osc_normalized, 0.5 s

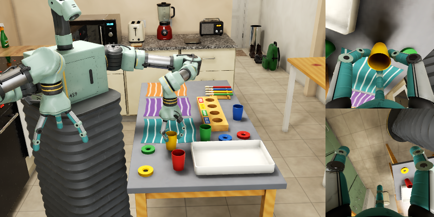R 342 -249 252, 0 0 -100, 0 100 0, 142, tips 0 -82 147, 71 41 147, -71 41 147. L 378 229 62, 0 0 -100, 11 -99 0, 43, tips 0 29 147, 27 -16 146, -25 -15 146. Base. Camera 1195 -689 739, -62 67 -41, 74 67 -3

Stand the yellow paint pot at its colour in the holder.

[0.003, -0.001, -0.001, 0.000, 0.000, 0.000, -1.00, 0.000, 0.000, 0.000, 0.000, 0.000, 0.000, 0.000, 0.000, 0.000, -0.031, 0.170, 0.347, 0.000, -0.001, 0.015, 0.60, 0.000, 0.000, 0.000, 0.000, 0.000, 0.000, 0.000, 0.000, 0.000, 0.000, 0.000, 0.000]
